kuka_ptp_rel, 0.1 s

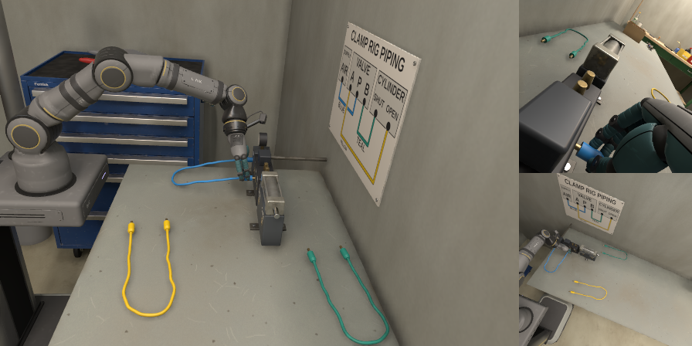R joints 1 45 15 68 -54 79 129, 599 -47 58, 22 -9 -97, -14 -99 6, 6, tips 11 28 104, 20 46 106, 5 47 105. Torso joints 488. Base. Camera 514 -951 571, 12 87 -48, 99 -9 9

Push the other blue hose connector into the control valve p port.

PTP_REL {A1 -0.14, A2 0.53, A3 -0.04, A4 -0.88, A5 -0.01, A6 0.24, A7 -0.27}
GRIP(0.0)
